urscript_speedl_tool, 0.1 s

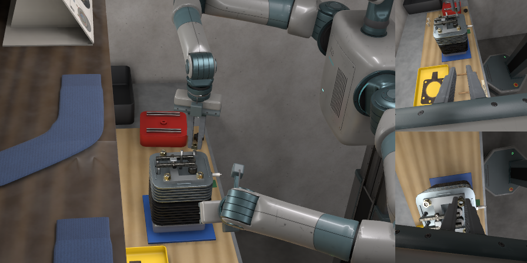R 66 1140 1539, 0 100 0, 99 0 -14, 16. L 117 1068 1163, -11 71 70, 99 0 15, 24. Base. Camera 1394, 4 58 81, 100 -6 0

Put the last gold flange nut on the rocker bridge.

speedl(in_tool([0.001, 0.000, 0.015, 0.00, 0.00, 0.00]), a=5) # right
rq_move(254) # right
speedl(in_tool([0.000, 0.000, 0.000, 0.00, 0.00, 0.00]), a=5) # left
rq_move(207) # left
set_base([0.000, 0.000, 0.00])
